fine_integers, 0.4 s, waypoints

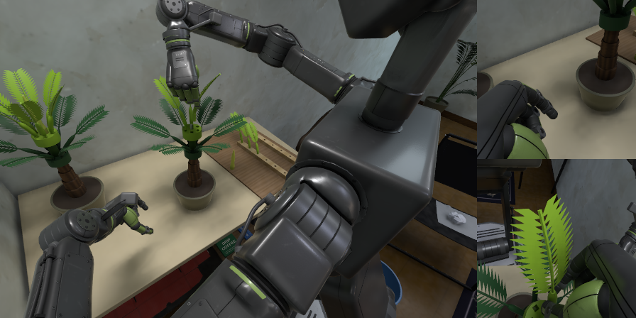R 445 4 433, -2 -27 -96, -69 70 -18, 1, tips 15 35 124, 16 57 125, 6 45 63, -10 43 56, -22 41 51. L 396 253 208, -23 -44 -87, -88 47 -1, 40, tips 15 -9 124, 15 -85 125, 7 -43 74, -10 -40 66, -21 -39 59. Base. Camera 28 416 745, 40 -64 -66, -80 -60 9
44514,432,43282,11070,-27856,3682,91,1543,3524,12436,1594,5705,12534,614,4525,6290,-971,4279,5597,-2155,4141,5111,39556,25265,20805,13669,-22944,3783,4023,1506,-865,12442,1476,-8457,12529,659,-4319,7416,-968,-3984,6646,-2133,-3901,5940,0,0,0

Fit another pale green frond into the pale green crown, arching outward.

43944,-26,41586,11165,-27630,3856,36,1643,4924,11936,1792,4304,12032,609,4522,6272,-983,4305,5580,-2079,4067,5193,39580,25278,20769,13678,-22948,3775,4042,1495,-805,12442,1471,-8452,12531,660,-4320,7427,-972,-3977,6648,-2089,-3894,5917,-6,8,3
